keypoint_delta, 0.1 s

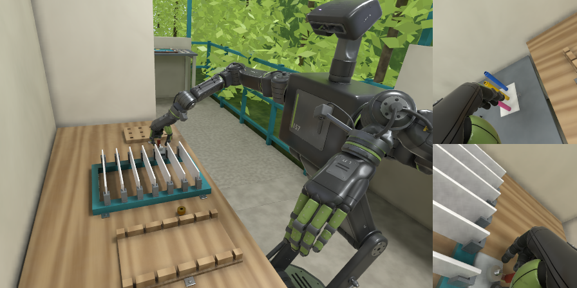R -205 527 1073, -4 99 10, -98 -2 -17, 20, tips 15 23 124, 15 71 125, 7 43 74, -10 41 65, -21 39 59. L 192 327 376, 0 100 0, 81 0 59, 96, tips 15 12 123, 21 -106 124, 4 -106 125, -13 -107 122, -28 -104 102. Base. Camera 1434, 3 43 90, 100 -7 0

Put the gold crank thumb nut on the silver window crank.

R500470499496501500505501501t500500500i500499500m500500500r500499500l500501501 L500500500
